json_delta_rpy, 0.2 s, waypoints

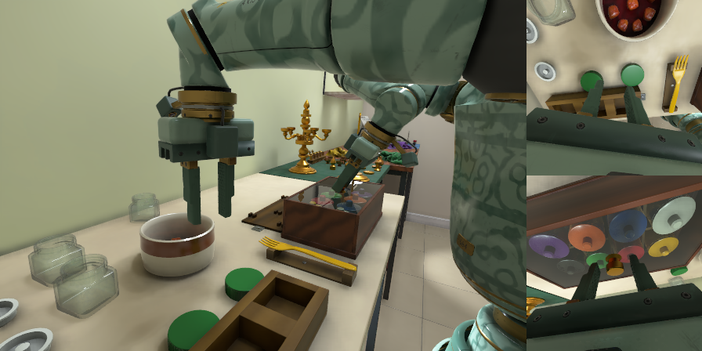R 398 -75 106, 45 -19 -88, 38 92 0, 48. L 602 245 136, 0 0 -100, -66 -75 0, 34. Base. Camera 473 568 265, 17 -96 -22, -98 -18 3

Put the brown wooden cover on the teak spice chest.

{"right": {"position": {"x": -0.4, "y": 0.3, "z": 14.7}}, "left": {"position": {"x": 0.0, "y": 0.0, "z": 0.2}}, "base": {"forward": 0.1, "left": -0.2, "turn_left": 0.0}}
